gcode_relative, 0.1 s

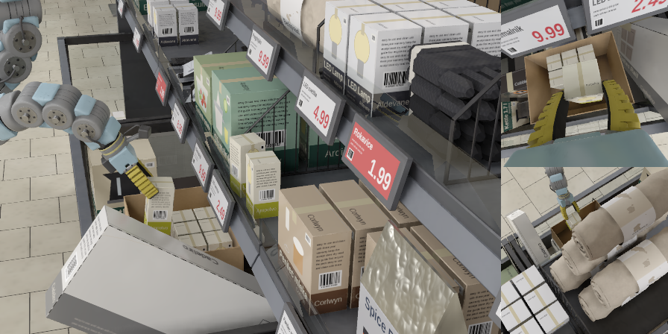R 404 -253 1083, 55 6 -83, 11 -99 0, 60. Base. Camera 387 -1797 1863, 15 89 -43, 99 -17 0

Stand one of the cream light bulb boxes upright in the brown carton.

G91 G1 X-3.3 Y16.1 Z-13.0 A-0.1 B-1.0 C0.0 S57.6
